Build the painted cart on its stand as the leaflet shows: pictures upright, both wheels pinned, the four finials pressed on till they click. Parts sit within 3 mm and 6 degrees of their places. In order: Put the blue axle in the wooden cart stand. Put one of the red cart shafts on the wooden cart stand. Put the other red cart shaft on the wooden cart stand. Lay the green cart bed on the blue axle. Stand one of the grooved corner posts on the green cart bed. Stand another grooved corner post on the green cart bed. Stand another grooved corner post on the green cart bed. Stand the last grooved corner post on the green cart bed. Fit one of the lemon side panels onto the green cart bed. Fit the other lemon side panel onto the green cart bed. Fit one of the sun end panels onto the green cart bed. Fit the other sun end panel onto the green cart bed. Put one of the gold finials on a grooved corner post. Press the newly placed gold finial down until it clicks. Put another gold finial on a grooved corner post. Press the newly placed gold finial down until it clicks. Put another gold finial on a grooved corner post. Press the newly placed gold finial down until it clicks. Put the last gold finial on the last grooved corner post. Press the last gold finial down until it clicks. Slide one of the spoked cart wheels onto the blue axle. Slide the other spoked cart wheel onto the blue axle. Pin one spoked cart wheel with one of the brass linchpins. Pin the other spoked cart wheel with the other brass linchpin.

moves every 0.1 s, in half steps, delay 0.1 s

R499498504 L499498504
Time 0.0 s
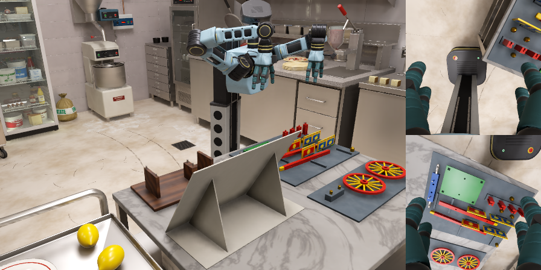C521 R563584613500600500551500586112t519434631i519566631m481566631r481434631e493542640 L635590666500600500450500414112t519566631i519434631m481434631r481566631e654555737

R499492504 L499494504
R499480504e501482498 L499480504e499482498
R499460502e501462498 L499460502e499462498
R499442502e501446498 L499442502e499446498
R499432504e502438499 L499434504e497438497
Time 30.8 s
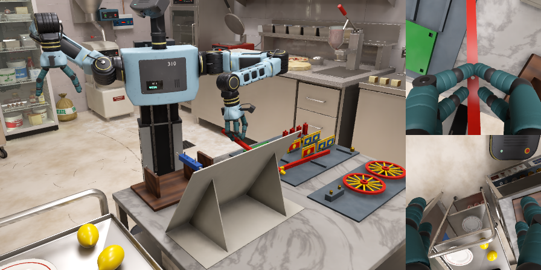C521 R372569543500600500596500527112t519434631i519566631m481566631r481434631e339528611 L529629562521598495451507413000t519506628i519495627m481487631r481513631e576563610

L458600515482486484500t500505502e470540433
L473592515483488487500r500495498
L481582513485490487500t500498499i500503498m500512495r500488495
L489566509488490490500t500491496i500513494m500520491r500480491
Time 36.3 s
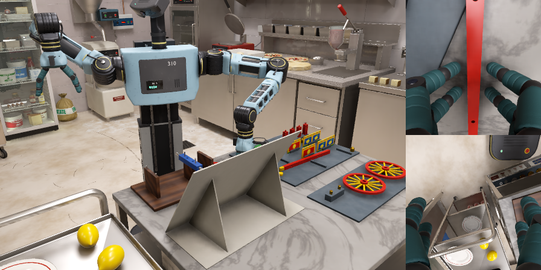C521 R372568543500600500596500527112t519434631i519566631m481566631r481434631e339528611 L539656556503600498459500409030t519523631i519477631m481477631r481523631e577571615

hold
Lt500489500i500512500m500512500r500488500
Lt500488500
Lt500494500i500506500m500506500r500494500
Lt500496498i500507497m500508497r500493497
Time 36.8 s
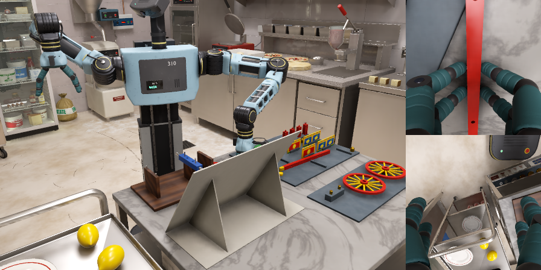C521 R372568543500600500596500527112t519434631i519566631m481566631r481434631e339528611 L539656556503600498459500409013t519515631i519485632m481485632r481515631e577571615

Lt500491496i500515493m500515493r500486494
Lt500486493i500522489m500523488r500478489
Lt500487494m500521489r500479490
Lm500521490
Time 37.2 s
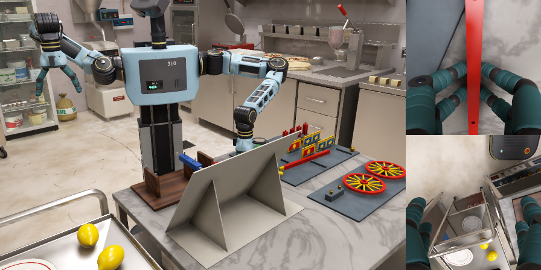C521 R372568543500600500596500527112t519434631i519566631m481566631r481434631e339528611 L539656556503600498459500409010t519513630i519487630m481487630r481513630e577571615

Lt500488495
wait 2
L499472502500504500500e502482501
L498442501500510500500e504474507
L481414494502530501500e502472501
L462400489502550501500e498470487
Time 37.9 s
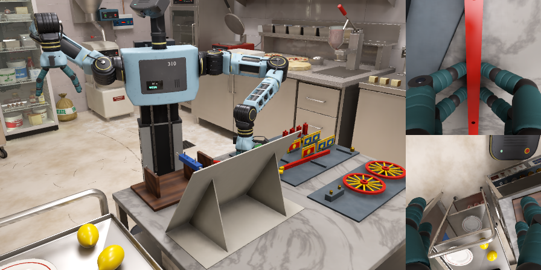C521 R372569543500600500596500527112t519434631i519566631m481566631r481434631e339528611 L539651556503600498456500410010t519513630i519487630m481487630r481513630e577568616

L433398480504572501500
L410402473504584499500
L391412468504590499500
L381418465504594501500
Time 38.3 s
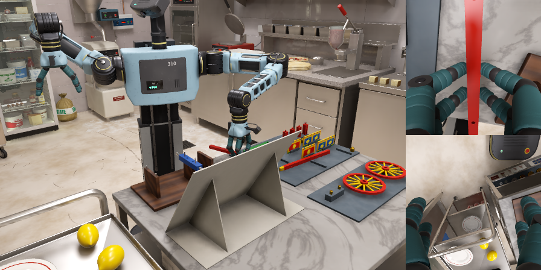C521 R372568543500600500596500527112t519434631i519566631m481566631r481434631e339528611 L528636553503600499427501432010t519513630i519487630m481487630r481513630e575563608

L377424464504596501500
L377428464503596503500
L375432463501596502500e431466402
L373436463501596502500
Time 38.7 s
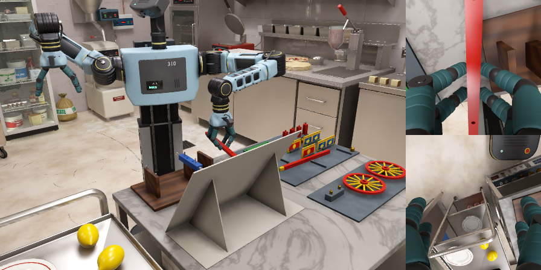C521 R372569543500600500596500527112t519434631i519566631m481566631r481434631e339528611 L510624547502600500403502477010t519513630i519487630m481487630r481513630e566559592

L370444461501596502500
L368456461501596502500
L366472460501596504500
L366488460501594504500
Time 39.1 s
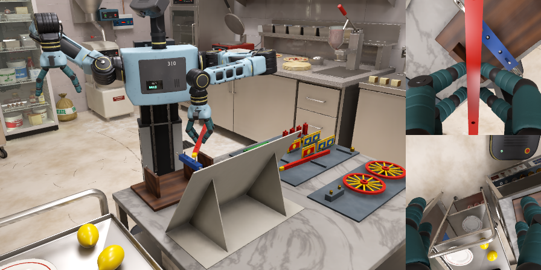C521 R372569543500600500596500527112t519434631i519566631m481566631r481434631e339528611 L489616540501600500404501528010t519513630i519487630m481487630r481513630e552555578

L373510463499592504500
L385532466499586504500
L416554475499570504500
L448568487499554504500
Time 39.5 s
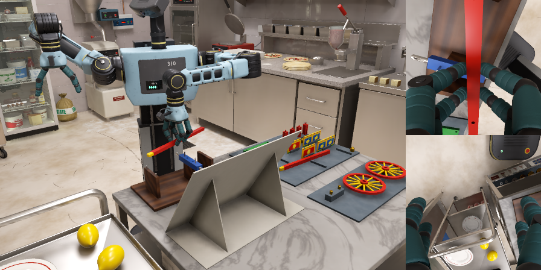C521 R372569543500600500596500527112t519434631i519566631m481566631r481434631e339528611 L470617534500600501429500570010t519513630i519487630m481487630r481513630e536558569

L476556495497532503500
L492536500
L500516500498506501500
hold
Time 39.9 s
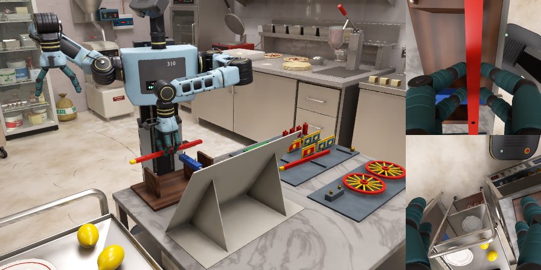C521 R372569543500600500596500527112t519434631i519566631m481566631r481434631e339528611 L465625533499600501443499582010t519513630i519487630m481487630r481513630e533562567

hold
hold
hold
hold
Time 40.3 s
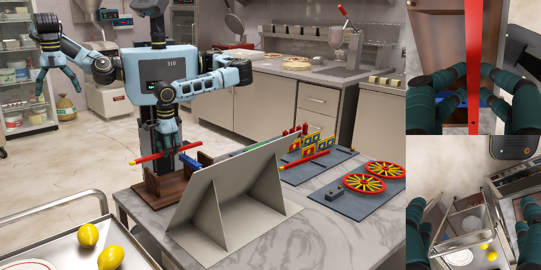C521 R372569543500600500596500527112t519434631i519566631m481566631r481434631e339528611 L465626532499600500443499582010t519513630i519487630m481487630r481513630e533562567

hold
L503498503
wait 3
L501504502
L501508502
hold
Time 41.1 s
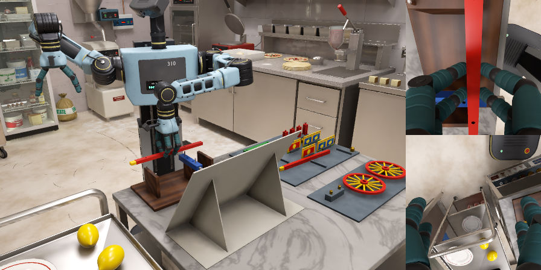C521 R372569543500600500596500527112t519434631i519566631m481566631r481434631e339528611 L465626532499600500443499582010t519513630i519487630m481487630r481513630e533562567

hold
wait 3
L499500502
L499502502
L499504502
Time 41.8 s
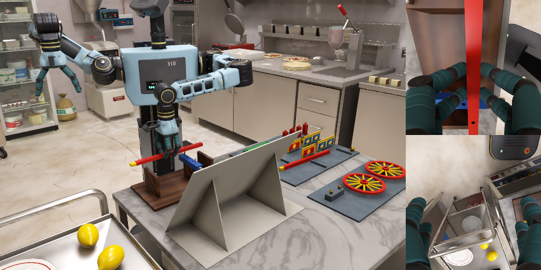C521 R372569543500600500596500527112t519434631i519566631m481566631r481434631e339528611 L465627532499600500443499582010t519513630i519487630m481487630r481513630e533563567

L499504502
L501506502
L501510502
L501512502
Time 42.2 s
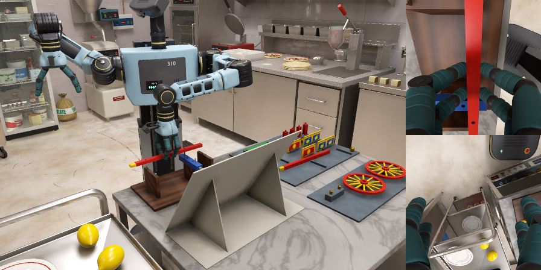C521 R372569543500600500596500527112t519434631i519566631m481566631r481434631e339528611 L465628532499600500443499582010t519513630i519487630m481487630r481513630e533563567

L501514502
L501514502
L501514502
L501514502
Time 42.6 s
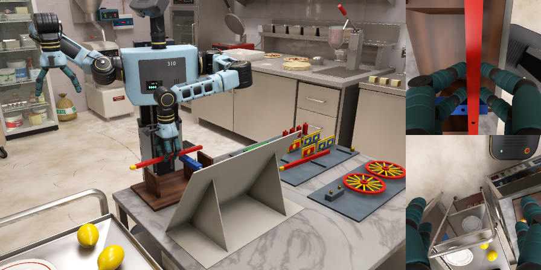C521 R372569543500600500596500527112t519434631i519566631m481566631r481434631e339528611 L465630532499600500443499582010t519513630i519487630m481487630r481513630e533564567

L501514502
L501514502
hold
hold
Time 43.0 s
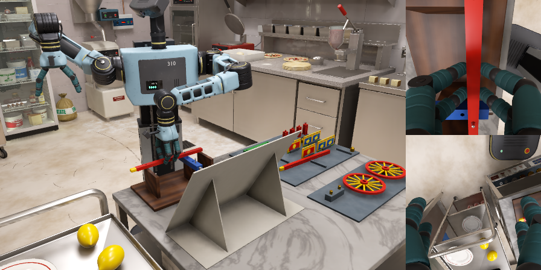C521 R372569543500600500596500527112t519434631i519566631m481566631r481434631e339528611 L465633532499600500443499582010t519513630i519487630m481487630r481513630e532565567

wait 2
Lt500493497i500514494m500514494r500486494
Lt500498500i500503499m500503499r500497499
Lt500502500i500498500m500498500r500502500
Lt500503500i500496500m500496500r500504500
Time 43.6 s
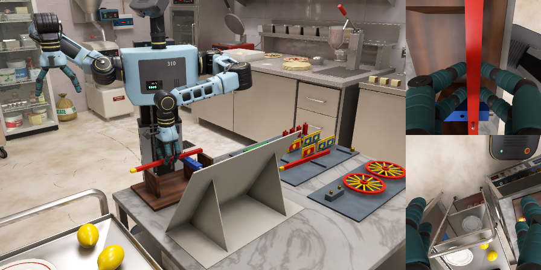C521 R372569543500600500596500527112t519434631i519566631m481566631r481434631e339528611 L465633532499600500443499582013t519514630i519485631m481486631r481515630e532565567

Lt500505500i500496500m500496500r500505500
hold
Li500497500m500496500r500503500
Lt500502500i500497500r500502500
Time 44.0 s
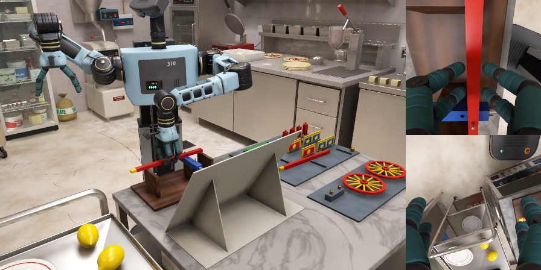C521 R372569543500600500596500527112t519434631i519566631m481566631r481434631e339528611 L465633532499600500443499582022t519519630i519481631m481481631r481519630e532565567

L503490503500496500500m500497500r500502500
L511466505500484500500t500502501r500502501
L529442509500468500500i500499501
L561428518500446500500
L596432526500428500500i500499500e588458543
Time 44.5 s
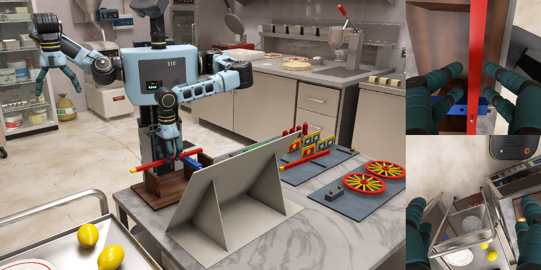C521 R372569543500600500596500527112t519434631i519566631m481566631r481434631e339528611 L467628533499600500435499576026t519521631i519479631m481479631r481521631e536562569

L627444536501414498500
L644458541502406499500
L654470544502402499500
L658480545502400499500
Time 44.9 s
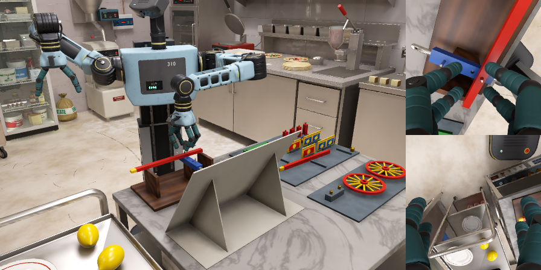C521 R372569543500600500596499527112t519434631i519566631m481566631r481434631e339528611 L486619537499600499409499541027t519521631i519479631m481479631r481522631e554557579

L660488543502400499500
L662496544502400499500
L662502546502400499500
L662508546502400499500e567506624
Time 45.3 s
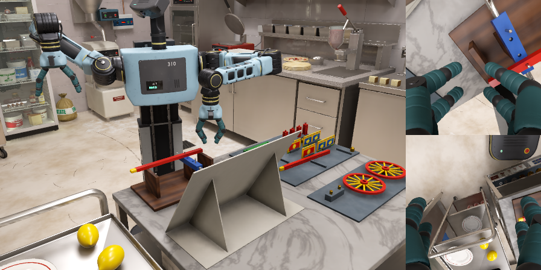C521 R372569543501600500596499527112t519434631i519566631m481566631r481434631e339528611 L510617544499600499401499489027t519521631i519478631m481479631r481522631e569558597

L662514546502400499500
L660520545502400499500
L658526545502398499500
L658530545502398499500
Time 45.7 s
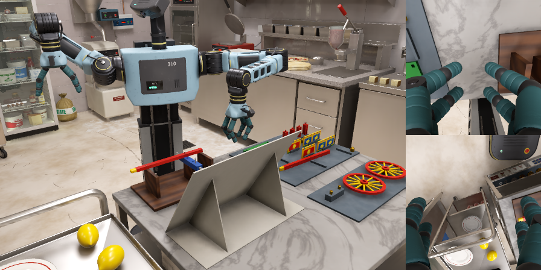C521 R372568543500600500596500527112t519434631i519566631m481566631r481434631e339528611 L535619550499600500420499440027t519521631i519478631m481479631r481522631e578560616

L658534545502398499500
L658536545502400499500
L658540545503400497500
L656546544501400496500
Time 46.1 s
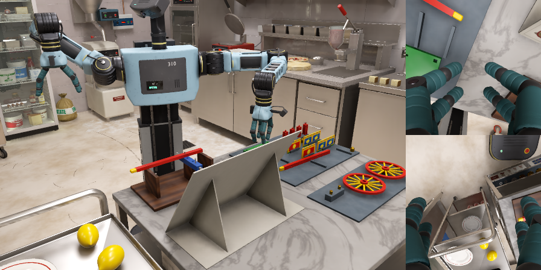C521 R372568543500600500596500527112t519434631i519566631m481566631r481434631e339528611 L559624556498600500462499407027t519521631i519478631m481479631r481522631e580563631

L654552544501400496500
L648560542501400496500
L637568538501404496500
L617578535501412498500
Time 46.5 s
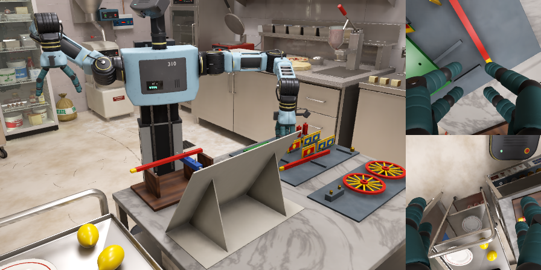C521 R372568543500600500596500527112t519434631i519566631m481566631r481434631e339528611 L582633562499600500515501401027t519521631i519478631m481479631r481522631e579565637

L584586525501428498500
L553584518501446496500
L528562510499468496500
hold
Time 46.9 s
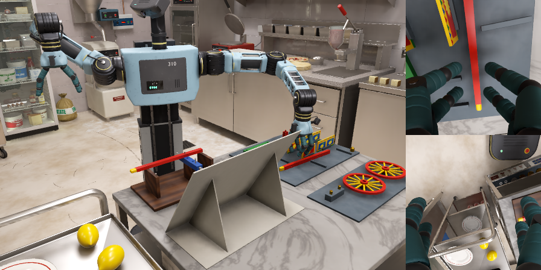C521 R372568543500600500596500527112t519434631i519566631m481566631r481434631e339528611 L595645565499600501550502413027t519521631i519478631m481479631r481522631e579567635

L503514505499494498500
L501504504
hold
hold
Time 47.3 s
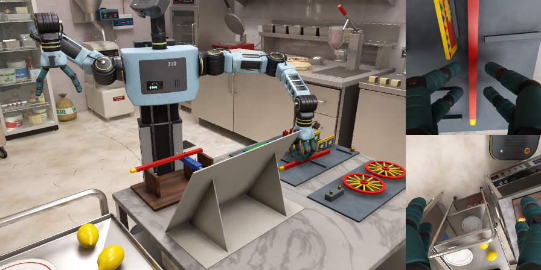C521 R372568543500600500596500527112t519434631i519566631m481566631r481434631e339528611 L596648566500600500554500416027t519521631i519478631m481479631r481522631e579567636

hold
hold
L496498501
hold
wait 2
